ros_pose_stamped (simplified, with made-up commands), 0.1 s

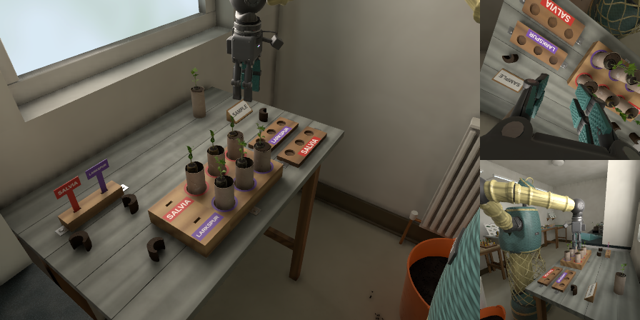R 749 -205 1047, 0 1 -100, -31 95 1, 51. Camera 258 434 1451, 49 -61 -62, -78 -62 0
pose: {position: {x: 0.7487, y: -0.2050, z: 1.0475}, orientation: {x: -0.159, y: 0.987, z: 0.003, w: 0.002}}
gripper: {position: 0.0514}

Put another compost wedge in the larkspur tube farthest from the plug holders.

pose: {position: {x: 0.7640, y: -0.2526, z: 1.0190}, orientation: {x: -0.215, y: 0.977, z: 0.001, w: -0.001}}
